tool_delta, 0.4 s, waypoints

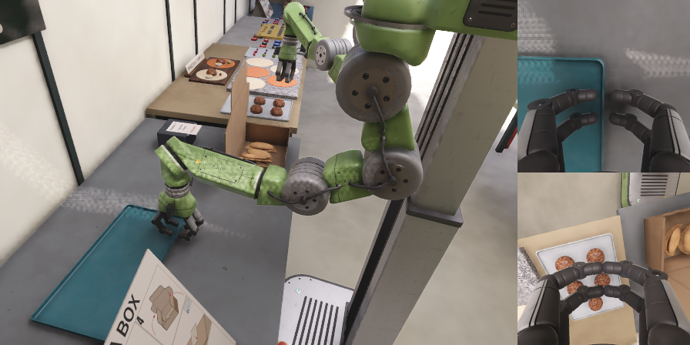R 138 504 1349, -4 99 -13, -34 -14 -93, 0, tips 19 -7 130, 18 6 131, -18 6 130, -18 -7 130. L -175 686 657, -5 100 2, 97 5 -24, 16, tips 18 16 130, 18 -16 130, -18 -15 130, -18 15 130. Base. Camera 697, 4 58 81, 100 -7 0

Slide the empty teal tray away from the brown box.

R499500500t500502499i500498498m500497499r500501499 L500500509500500500492t500498500i500500500m500500500r500500500 B500500500
